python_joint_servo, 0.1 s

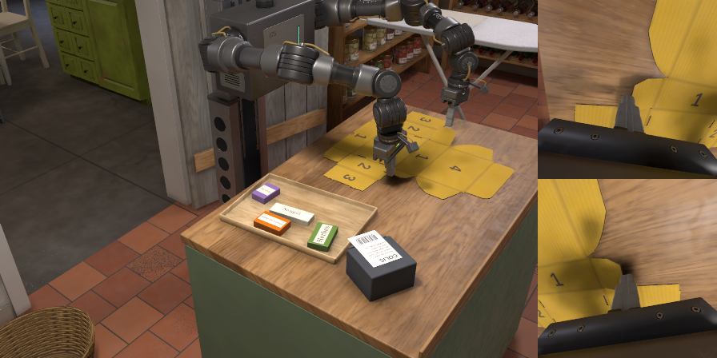R joints 102 13 -119 60 -63 30 -37, 660 -164 44, 0 18 -98, -1 -98 -18, 0. L joints 101 19 -116 59 -68 28 -46, 661 219 45, 0 -19 -98, 0 -98 19, 0. Torso joints 684. Base. Camera 1315 -1428 920, -56 63 -54, 76 65 -4
right.servo_j([1.781, 0.222, -2.085, 1.052, -1.101, 0.525, -0.651])
right.gripper.move(0.000)
left.servo_j([1.758, 0.330, -2.019, 1.036, -1.182, 0.488, -0.807])
left.gripper.move(0.000)
torso.move(0.684)
base.move(0.000, 0.000, 0.000)

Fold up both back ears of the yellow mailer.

right.servo_j([1.711, 0.364, -2.003, 1.100, -0.986, 0.548, -0.695])
left.servo_j([1.691, 0.440, -1.956, 1.038, -1.086, 0.558, -0.867])
